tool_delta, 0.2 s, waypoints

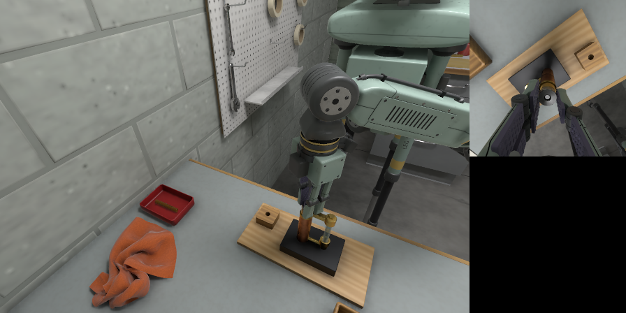R 127 395 341, 0 100 0, -38 0 92, 23. Base. Camera 559, -4 61 79, 100 7 0

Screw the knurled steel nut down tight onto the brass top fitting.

R499499498500500611495 B500500500
